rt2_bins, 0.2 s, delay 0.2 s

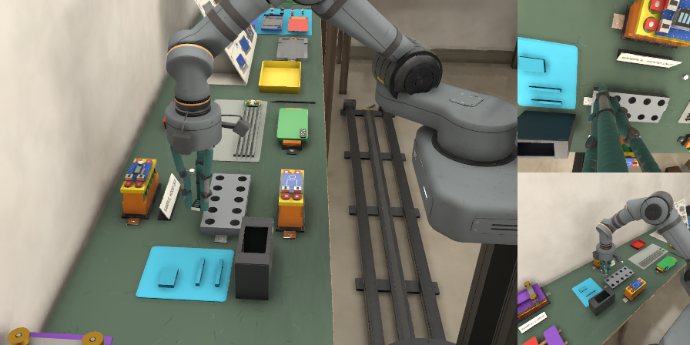R 576 41 71, 1 0 -100, 78 -63 0, 22. Base. Camera 388 1011 762, 6 -84 -54, -100 -7 0

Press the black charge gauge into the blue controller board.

0 95 115 139 128 127 135 255 128 128 128
